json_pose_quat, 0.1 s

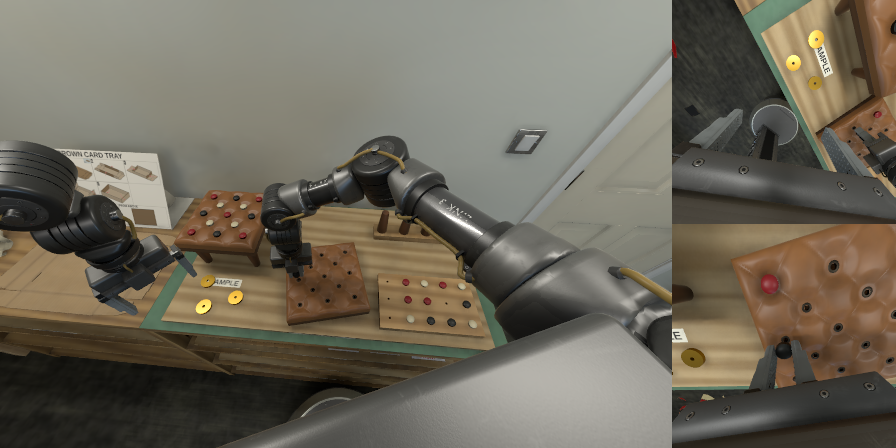R 510 -2 102, 0 0 -100, -15 -99 0, 22. L 440 271 284, 0 0 -100, 48 -88 0, 110. Base. Head -16 49. Camera 126 -21 746, 63 -18 -75, -27 -96 0
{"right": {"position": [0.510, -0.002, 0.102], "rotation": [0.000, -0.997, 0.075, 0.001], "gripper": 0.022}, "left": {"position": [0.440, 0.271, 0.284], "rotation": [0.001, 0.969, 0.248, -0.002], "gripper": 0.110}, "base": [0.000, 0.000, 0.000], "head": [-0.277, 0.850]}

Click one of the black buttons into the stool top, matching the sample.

{"right": {"position": [0.510, -0.003, 0.101], "gripper": 0.000}}
